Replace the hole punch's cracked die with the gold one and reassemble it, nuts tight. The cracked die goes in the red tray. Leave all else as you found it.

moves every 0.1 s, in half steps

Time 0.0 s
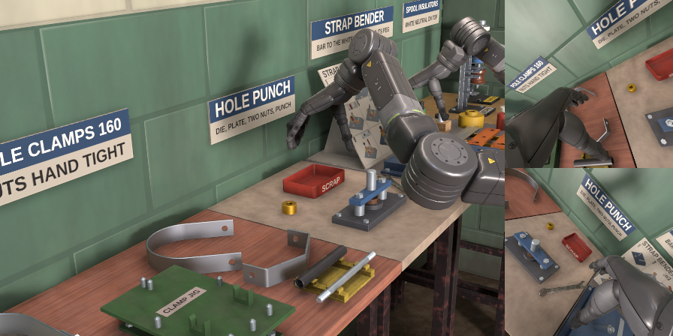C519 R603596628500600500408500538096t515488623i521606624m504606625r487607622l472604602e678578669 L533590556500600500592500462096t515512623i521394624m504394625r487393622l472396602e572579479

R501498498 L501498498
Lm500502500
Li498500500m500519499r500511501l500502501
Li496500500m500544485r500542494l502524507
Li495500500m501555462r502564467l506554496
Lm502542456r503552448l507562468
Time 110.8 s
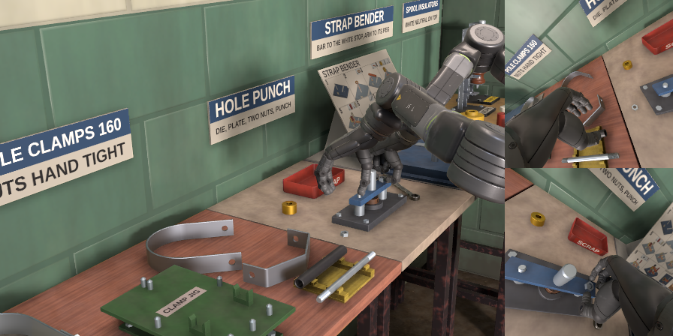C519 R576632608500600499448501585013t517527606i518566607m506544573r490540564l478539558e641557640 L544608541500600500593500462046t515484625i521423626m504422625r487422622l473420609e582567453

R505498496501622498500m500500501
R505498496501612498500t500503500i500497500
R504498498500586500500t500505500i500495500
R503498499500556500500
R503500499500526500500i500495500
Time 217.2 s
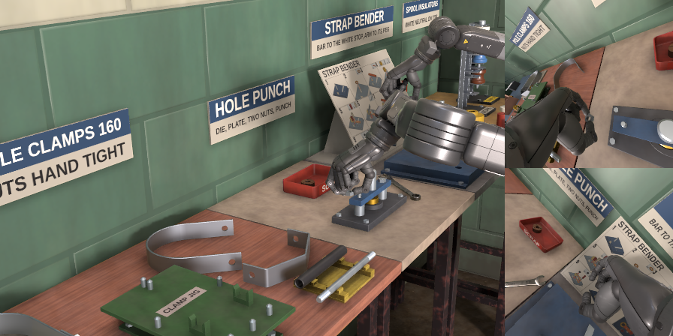C519 R600599674500600500408500538013t517527606i517567608m506544574r491540566l479539559e699571669 L550626571500600500600500507004t517467606i518440608m506455563r490457556l478458551e575567492

L520498528500462500500
L520500528500462500500
L518500528500462500500
L519498529500460500500
L519498526500462500500
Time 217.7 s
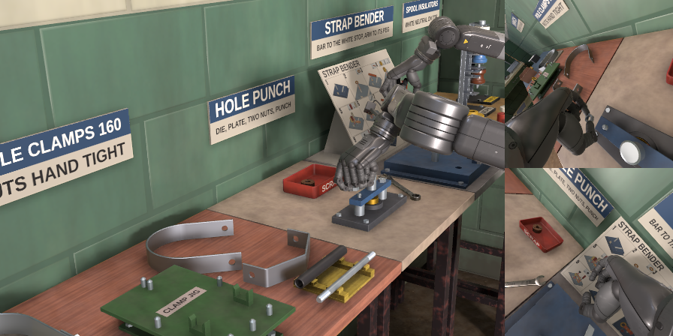C519 R600599674500600500408500538013t517527606i517567608m506544574r491540566l479539559e699571669 L555626578500600500593500536004t517467606i518440608m506455563r490457556l478458551e577568508

L517498525500466500500
L514500519500472500500e518502550
L512502515500478500500
L509508508500486500500
L505518503
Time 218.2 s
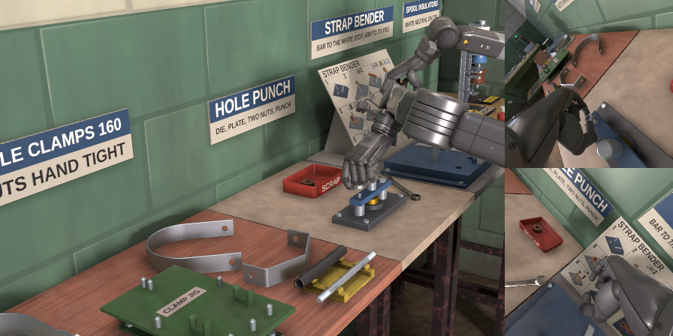C519 R600599674500600500408500538013t517527606i517567608m506544574r491540566l479539559e699571669 L558627584500600499582500557004t517467606i518440608m506455563r490457556l478458551e581569519

L501522498500498500500
L499516497
L499508497
L501506498502500501500
L501506498502520501500
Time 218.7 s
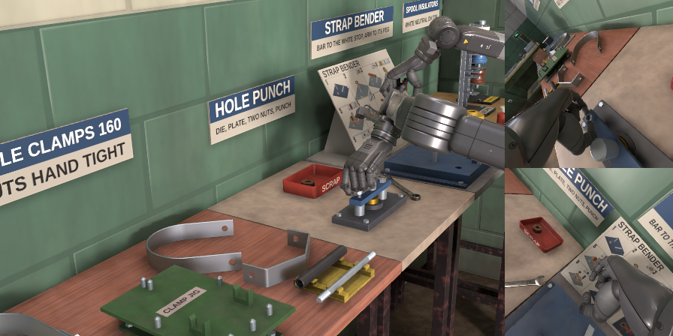C519 R600599674500600500408500538013t517527606i517567608m506544574r491540566l479539559e699571669 L558631584499600500582500557004t517467606i518440608m506455563r490457556l478458551e580571520

L499504497500556500500
L499502497500584500500e479488434
L498498496500596500500
L498496496500598500500
L498496496500598500500e480504413
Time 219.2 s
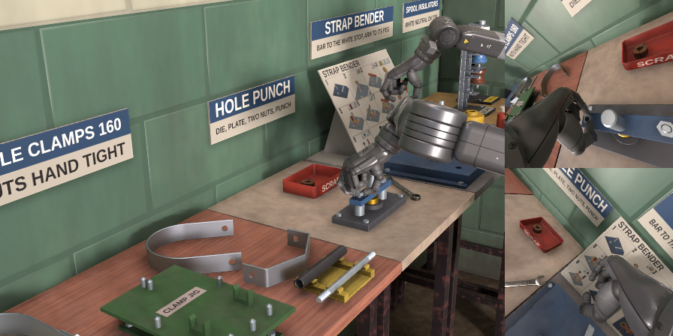C519 R601599674500600500408500538013t517527606i517567608m506544574r491540566l479539559e699571669 L558632584500600499600500495004t517467606i518441608m506455563r490457556l478458551e575570504

L497496498501596498500
L498496499503596499500
L498496499503596499500e489526429
L498496499502594501500
L497496501500592500500
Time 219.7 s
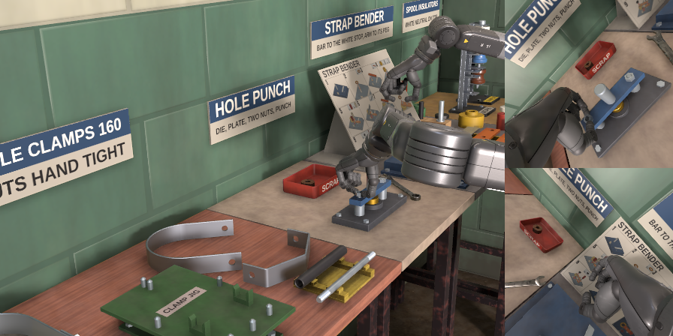C519 R600599674500600500408500538013t517527606i517567608m506544574r491540566l479539559e699571669 L557632584499600499557500418004t518467606i518441608m506455563r490457556l478458551e572574486

L497494501501590498500
L497494501503586499500
L497492501503562499500
L497490501503530499500
hold
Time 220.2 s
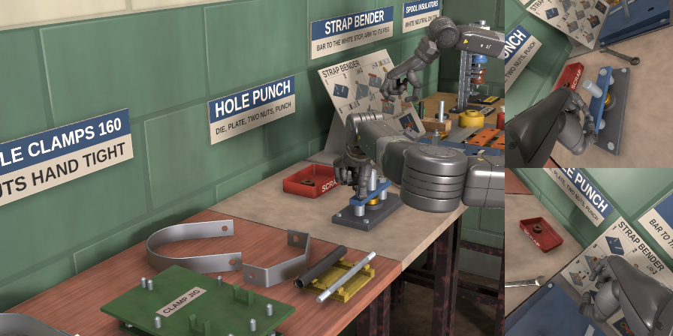C519 R600599674500600500408500538013t517527606i517567608m506544574r491540566l479539559e699571669 L557632584500600500509500400004t518467607i518441608m506455563r490457556l478458551e571584483

L498490499
hold
hold
L498492499500514500500t500495498i501505497
L497492501500522500500t500499499i500501499e499506509
L498494499501490498500t500501500i500499500e501486503
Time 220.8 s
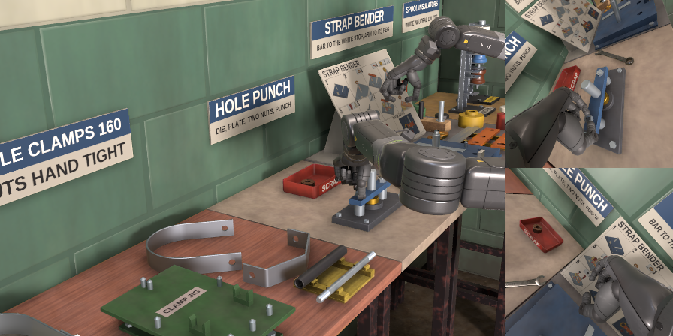C519 R600599674500600500408500538013t517527606i517567608m506544574r491540566l479539559e699571669 L557632584500600500500500400005t519468607i518441608m506455563r490457556l478458551e571585484

L498494499501446498500t500501500i500498500
L499494497500420500500t499502500i500498500
L502496497500414500500t499503501i499497500e508456510
L502498497500414500500t499506500i499494499m500501503r500501502l500501501
L502500497500408500500t499506500m500501506r500503503l501503503
